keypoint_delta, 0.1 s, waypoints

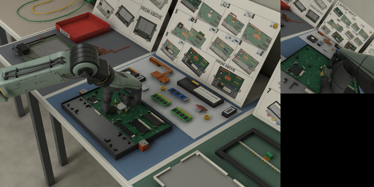R -76 777 1013, -3 100 3, 79 0 61, 26, tips 22 25 129, 22 87 130, 8 53 89, -14 48 80. Base. Camera 790, -2 58 81, 100 3 0

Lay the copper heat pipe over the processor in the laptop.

R506477512497501497505501503t500500500i500501501m500500500r500500499 B500500501
